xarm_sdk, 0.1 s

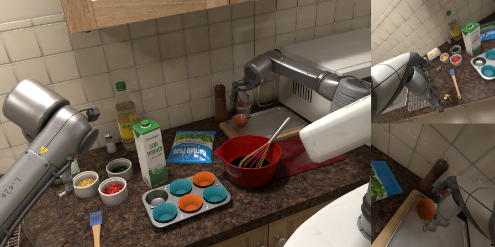R 853 -370 93, -1 0 -100, 98 -20 -1, 93, tips 10 -4 134, 26 106 135, 7 106 135, -11 43 71. L 544 340 311, 0 0 -100, -100 0 0, 104, tips 9 10 133, 25 -112 135, 7 -113 135, -11 -113 131. Base. Camera -110 371 735, 78 -39 -49, -50 -86 -10
right.set_servo_cartesian([852.8, -370.1, 92.6, -179.4, -0.1, 78.5])
right.set_gripper_position(762)
right.move_thumb(9.8, -3.5, 133.6)
right.move_index(25.9, 105.9, 135.2)
right.move_middle(6.8, 105.5, 135.4)
right.move_ring(-10.9, 43.4, 71.1)
left.set_servo_cartesian([544.2, 340.4, 310.8, 179.9, 0.0, -90.0])
left.set_gripper_position(850)
left.move_thumb(8.8, 9.9, 133.1)
left.move_index(24.9, -112.5, 134.8)
left.move_middle(6.5, -112.6, 135.3)
left.move_ring(-11.4, -113.2, 131.3)
base.move(0.0, 0.0, 0.0)

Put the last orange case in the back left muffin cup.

right.set_servo_cartesian([854.0, -369.8, 87.1, -179.7, 0.0, 78.0])
right.set_gripper_position(761)
right.move_thumb(9.3, -3.4, 133.6)
right.move_index(25.9, 106.0, 135.2)
right.move_middle(6.8, 106.2, 135.4)
right.move_ring(-10.8, 43.5, 71.0)
left.set_servo_cartesian([543.6, 340.4, 311.0, 179.9, 0.0, -90.0])
base.move(0.0, 0.1, 0.0)
